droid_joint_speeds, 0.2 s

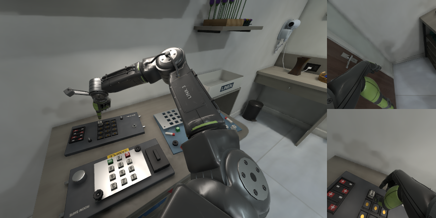R joints -60 143 45 84 79 -50 90, 637 -280 88, 11 17 -98, 83 -55 0, 11, tips 15 28 124, 16 65 125, 7 42 72, -10 40 65, -22 40 57. L joints 18 86 21 111 87 -93 19, 385 445 226, 0 0 -100, -100 0 0, 96, tips 15 12 123, 21 -106 124, 4 -106 125, -13 -107 122, -28 -104 102. Torso joints 291. Base. Head -54 35. Camera 73 -70 477, 48 -66 -58, -81 -58 0

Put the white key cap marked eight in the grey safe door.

[0.25, -0.22, -0.15, 0.40, -0.17, -0.24, 0.39, 0.89, 0.000, 0.000, 0.000, 0.000, 0.000, 0.000, 0.000, 0.001, 0.008, 0.000, 0.000, 0.000, -0.001, 0.000, 0.008, 0.00, 0.00, -0.01, 0.00, 0.00, 0.01, 0.00, 0.00, 0.000, 0.000, 0.000, 0.000, 0.000, 0.000, 0.000, 0.000, 0.000, 0.000, 0.000, 0.000, 0.000, 0.000, 0.000, 0.000, 0.000, 0.000, 0.00, 0.00, 0.00]
